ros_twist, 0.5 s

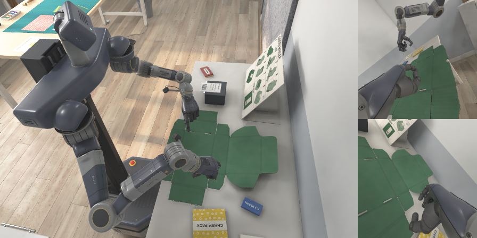R 521 -178 106, -4 -1 -100, 88 48 -4, 22, tips 17 21 106, 17 73 108, 6 44 75, -10 40 66, -21 39 60. L 394 127 40, 14 -34 -93, -35 86 -37, 0, tips 32 -78 95, 29 -109 121, 6 -41 64, -10 -37 59, -22 -37 55. Base. Camera 592 -654 973, -20 64 -74, 97 21 -8

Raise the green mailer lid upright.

right_twist: {linear: {x: 0.191, y: 0.043, z: -0.035}, angular: {x: -0.04, y: 0.09, z: -0.26}}
right_gripper: {position: 0.021}
right_thumb: {thumb_x: 0.000, thumb_y: 0.000, thumb_z: 0.000}
right_index: {index_x: 0.000, index_y: 0.000, index_z: 0.000}
right_middle: {middle_x: 0.000, middle_y: 0.000, middle_z: 0.000}
right_ring: {ring_x: 0.000, ring_y: 0.000, ring_z: 0.000}
right_little: {little_x: 0.000, little_y: 0.000, little_z: 0.000}
left_twist: {linear: {x: -0.016, y: -0.059, z: -0.042}, angular: {x: -0.07, y: -0.03, z: 0.02}}
left_gripper: {position: 0.000}
left_thumb: {thumb_x: 0.000, thumb_y: 0.000, thumb_z: 0.000}
left_index: {index_x: 0.000, index_y: 0.000, index_z: 0.000}
left_middle: {middle_x: 0.000, middle_y: 0.000, middle_z: 0.000}
left_ring: {ring_x: 0.000, ring_y: 0.000, ring_z: 0.000}
left_little: {little_x: 0.000, little_y: 0.000, little_z: 0.000}
cmd_vel: {linear: {x: 0.000, y: 0.000}, angular: {z: 0.000}}
